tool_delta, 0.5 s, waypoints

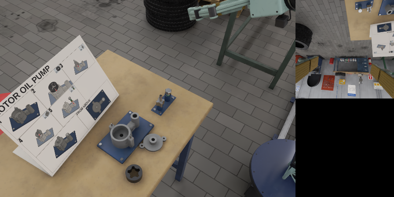R 191 421 706, -57 53 62, -76 -6 -64, 165. Camera 862, 0 77 63, 100 0 0

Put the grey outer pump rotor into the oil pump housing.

R540545509498524533429
